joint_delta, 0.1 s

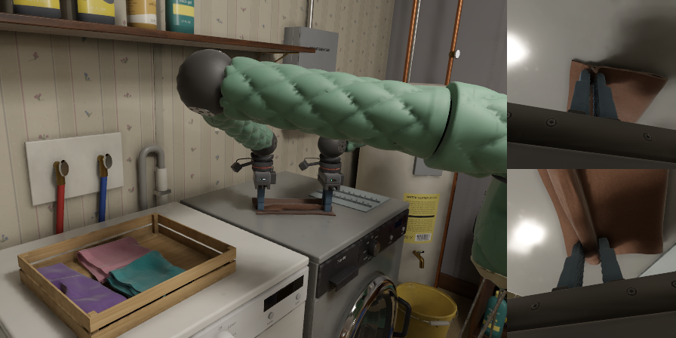R joints 86 41 -100 121 -99 81 -145, 630 -93 20, 0 0 -100, 71 -70 0, 21. L joints 100 29 -117 99 96 -67 112, 779 65 20, -1 0 -100, 71 -70 0, 7. Torso joints 653. Base. Camera 35 944 449, 64 -72 -26, -74 -67 4

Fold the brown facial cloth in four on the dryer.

R499498500502500500504505 L500503499504498500502519 B500500500
